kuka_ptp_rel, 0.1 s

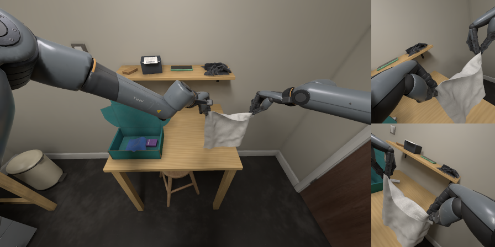R joints 80 95 -85 110 106 -26 13, 626 -297 1079, 11 31 -95, 94 29 20, 0, tips 12 42 123, 24 48 124, 6 55 126, -13 48 121. L joints 119 40 -128 101 24 -17 135, 626 -95 1074, 11 -34 -93, -92 31 -23, 0, tips 14 -43 123, 24 -50 125, 6 -49 126, -13 -47 121. Torso joints 688. Base. Head 0 42. Camera 134 0 1449, 74 0 -67, 0 -100 0

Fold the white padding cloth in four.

R: PTP_REL {A1 -0.88, A2 -0.17, A3 1.24, A4 -1.10, A5 4.33, A6 -0.53, A7 -5.20}
L: PTP_REL {A1 0.71, A2 -0.34, A3 -0.69, A4 0.02, A5 -0.74, A6 0.34, A7 1.15}
